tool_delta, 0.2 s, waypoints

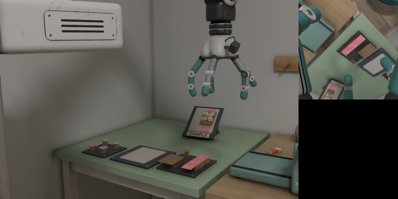R 186 129 866, 0 100 -1, -69 0 73, 123, tips 0 -72 147, 113 -37 129, 40 55 147, -40 55 147, -113 -37 129. Base. Camera 404, 0 17 99, 100 2 0

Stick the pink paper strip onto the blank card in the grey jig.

R488523516499499496483t500507500i501500499m494491500r506491500l499500499 B500500500
